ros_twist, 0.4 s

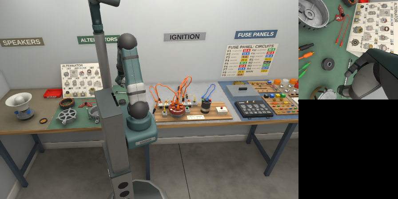R 112 500 1064, 46 3 -89, -56 78 -27, 13, tips 15 27 124, 15 66 125, 6 44 74. Base. Camera -181 -824 1895, 28 76 -58, 93 -36 -2

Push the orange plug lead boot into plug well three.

twist: {linear: {x: 0.001, y: 0.001, z: 0.000}, angular: {x: 0.00, y: 0.00, z: 0.00}}
gripper: {position: 0.013}
thumb: {thumb_x: 0.000, thumb_y: 0.000, thumb_z: 0.000}
index: {index_x: 0.000, index_y: 0.000, index_z: 0.000}
middle: {middle_x: 0.000, middle_y: 0.000, middle_z: 0.000}
cmd_vel: {linear: {x: -0.152, y: 0.016}, angular: {z: -0.563}}
